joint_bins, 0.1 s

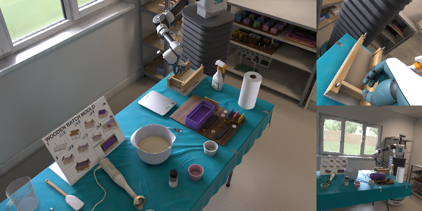R joints 1 66 80 100 -102 -112, 286 -517 147, 1 1 -100, -27 96 0, 10, tips 15 36 123, 23 59 125, 6 61 125, -10 40 65, -21 39 59. Torso joints 407. Base. Camera 1685 -1586 1434, -62 41 -67, 55 84 0

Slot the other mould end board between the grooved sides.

128 128 128 128 128 128 37 128 128 128 128 128 128 128 128 128 128 128 128 128 128 128 128 128 128 128
